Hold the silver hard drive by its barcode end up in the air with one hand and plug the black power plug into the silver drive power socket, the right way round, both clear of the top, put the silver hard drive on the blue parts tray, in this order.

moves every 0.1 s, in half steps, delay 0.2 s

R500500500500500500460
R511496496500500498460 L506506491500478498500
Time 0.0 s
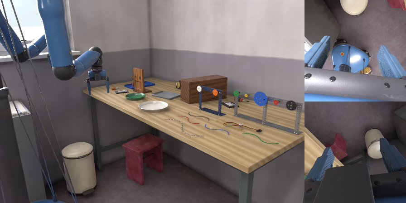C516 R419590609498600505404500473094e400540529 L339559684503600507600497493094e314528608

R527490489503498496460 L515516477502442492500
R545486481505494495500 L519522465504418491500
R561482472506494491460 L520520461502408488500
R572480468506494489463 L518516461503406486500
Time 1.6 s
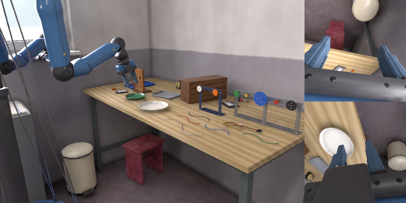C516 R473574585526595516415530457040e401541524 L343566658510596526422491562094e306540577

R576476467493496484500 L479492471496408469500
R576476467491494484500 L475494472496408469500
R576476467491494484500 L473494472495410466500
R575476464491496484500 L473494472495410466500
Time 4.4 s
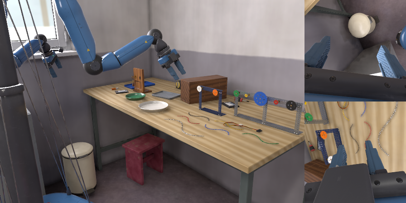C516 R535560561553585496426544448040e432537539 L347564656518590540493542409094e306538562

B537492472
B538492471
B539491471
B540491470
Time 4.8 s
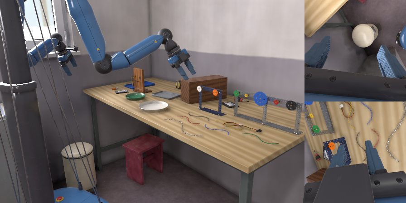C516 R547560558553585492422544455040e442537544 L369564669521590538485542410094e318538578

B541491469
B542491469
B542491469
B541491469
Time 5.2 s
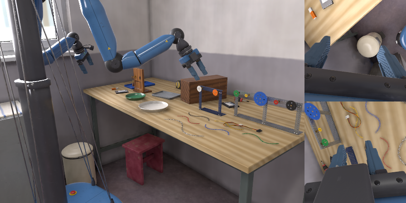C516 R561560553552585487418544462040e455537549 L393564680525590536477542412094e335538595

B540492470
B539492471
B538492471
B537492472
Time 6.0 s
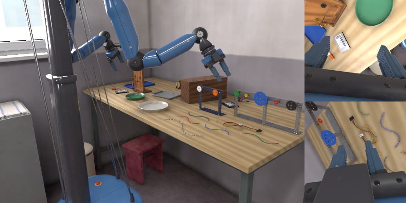C516 R585560541548585478413544478040e480537556 L443564696531590531461542418094e370538623

B526495481
B523495483
B520496485
B517497487
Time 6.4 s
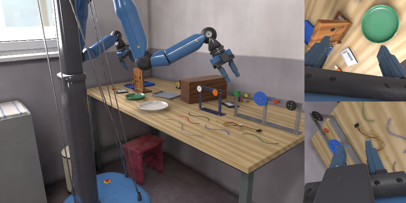C516 R593560535547585475412544483040e490537558 L461564699533590529456542420094e385538631

B514497489
B510498492
B507499495
hold
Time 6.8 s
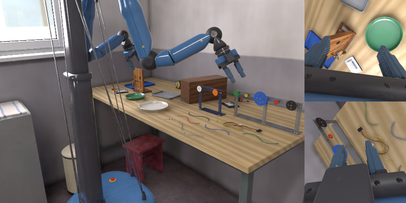C516 R597560532546585473411544487040e495537558 L472564701534590528453541422094e393538636

hold
hold
R498502500 L498502500
R500514500e500514500 L500514500e500514500
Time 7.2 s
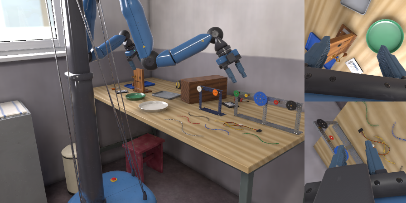C516 R598560531546585473411544487040e497537558 L474564701534590527453542422094e395538637

R502528500e500530500 L502528500e500530500
R502540500e500540500 L502538500e500540500
R500546500e498542500 L502546500e498540500
R498548500e496542501 L500550500e496540497
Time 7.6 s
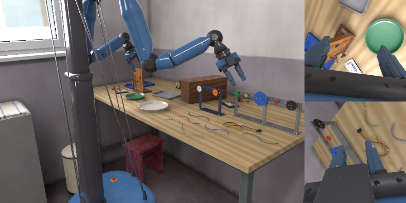C516 R598564531546585473411544487040e496541558 L473569701534590527453542422094e395541637

R498544500e498540500 L498544500e498540498
R500540500e500540500 L498538500e500540500
R500538500e500540500 L500538500e500540500
R500538500e500540500 L500538500e500540500
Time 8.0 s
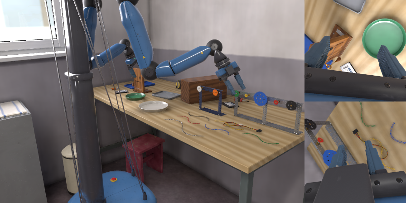C516 R598575531546585473411544487040e496550558 L473579701534590527453542422094e395550636

R500540500e500540500 L500540500e500540500
R500540500e500540500 L500540500e500540500
R500538500e500540500 L500538500e500540500
R500538500e500540500 L500538500e500540500
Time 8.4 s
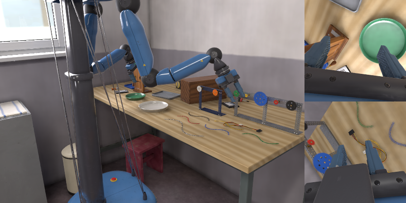C516 R598584531546585473411544487040e496559558 L474588701534590527453542422094e395559636

R500538500e500540500 L500538500e500540500
R500534500e502540500 L500534500e502540502
R500522500e504536499 L500524500e504538503
R500510500e502520498 Le504522503
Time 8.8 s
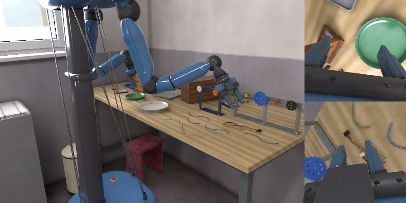C516 R598593531546585473411544487040e496568558 L474597701534590527453542422094e395568636

hold
hold
hold
hold
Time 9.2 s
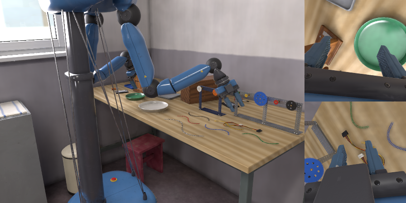C516 R598595531546585473411544487040e497573558 L474599701534590528453542422094e396573637

R508508500495496505500 L483500513489474496500
R517514497488490510500 L464500525480450490500
R525520497483486515500 L456500534476440489500
R529524496480484518500 L454500537474438489500
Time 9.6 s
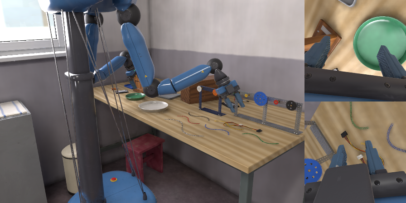C516 R599596531544585471410541484040e498572558 L471599703533591527465538414094e396573636

R534526495478482518500 L450500543476438489500
R533526497476480520500 L445502548476438489500
R533526497478480520500 L437506559474440489500
R536526495480480518500 L431510570476448489500
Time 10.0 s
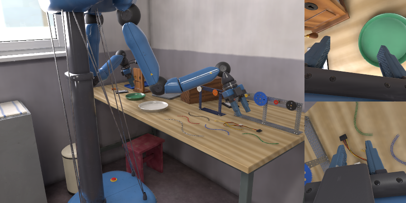C516 R606602530536585463409524467040e506569558 L460599712529593523512521403094e402574635

R538528495480482518500 L431518580481466492500
R541532498482484517500 L438526585487486493500
R539534500490490510500 L458544585493514494500
R535532501495496503500 L480558580501534496500
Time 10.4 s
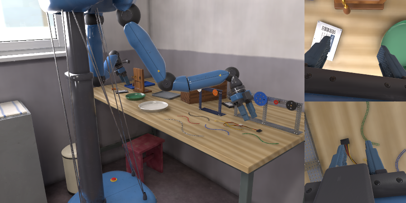C516 R614608529530584454413504451040e516565559 L445602728530594517545502410094e411575643

R528526502 L504556562505530497500
R520518500 L522548541504516499500
R511508498 L520528520
R502502498
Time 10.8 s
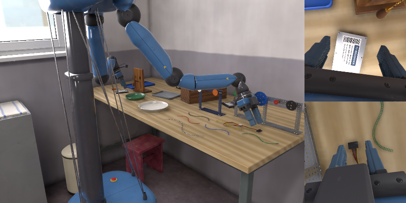C516 R621615529528583452414499448040e525559560 L443614744536593510529499404094e413575659

L500498498502502500500
hold
L500500500
hold
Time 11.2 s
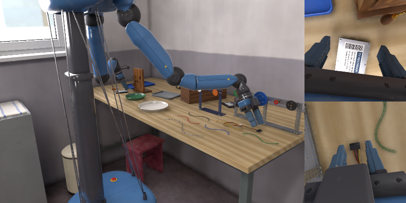C516 R622616529529583452414500448040e526558560 L444616745536593510527500404094e414575661

hold
L502500500
L502500500
hold
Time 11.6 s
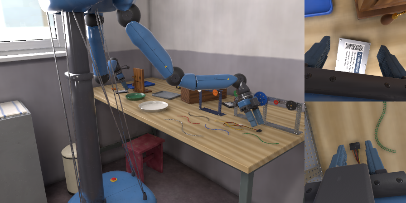C516 R622616529529583452414500448040e526558560 L444616745536593510526500404094e414575661

hold
R504514499 L504514501
R509526498 L506528501498498500500
R507524495 L506528501
R503518495 L504518501
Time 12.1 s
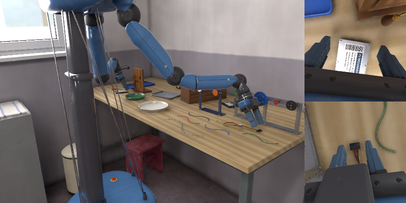C516 R623617529529583452414500448040e527558560 L445617745536593510526500404094e414575661

R500510498 L502508500
hold
L498500500
hold
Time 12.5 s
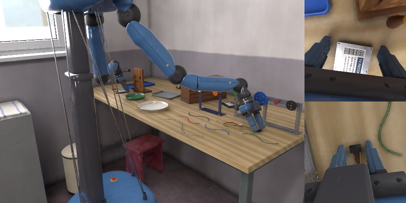C516 R624621528529583452414500448040e529557559 L446622745536593510527499404094e414575661

hold
hold
R502500498493498494500
R503500496487498491500
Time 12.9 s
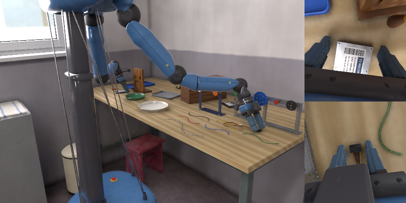C516 R624621528529583452414500448040e528557559 L446622745536593510527500404094e414575661

R500500498491498494500
hold
hold
hold
